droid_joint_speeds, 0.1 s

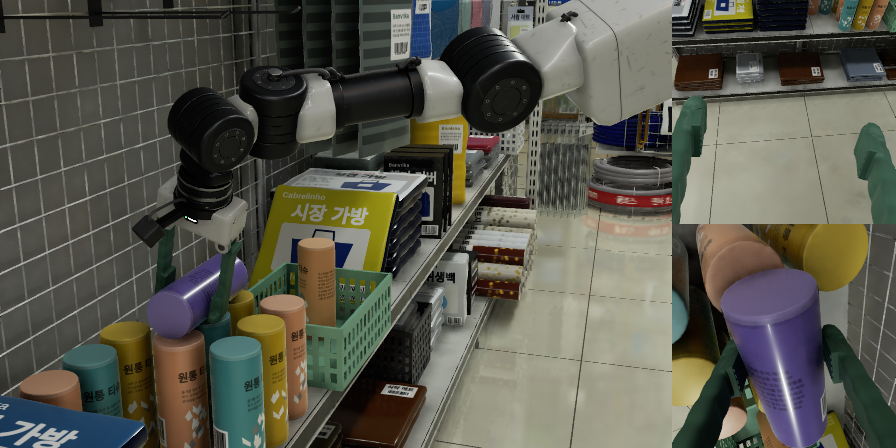R joints 104 17 -20 25 -21 -86 -28, 818 -522 200, 2 -40 -92, 67 -68 31, 61. L joints 98 117 -53 118 -33 47 -110, 467 491 526, 53 -66 -53, -82 -56 -12, 124. Torso joints 268. Camera 1089 454 571, -42 -87 -27, -90 44 -1

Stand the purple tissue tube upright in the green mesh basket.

[-0.02, 0.02, 0.02, 0.05, -0.03, -0.03, 0.01, 0.56, 0.00, 0.00, 0.00, 0.00, 0.00, 0.00, 0.00, 0.00, 0.000]
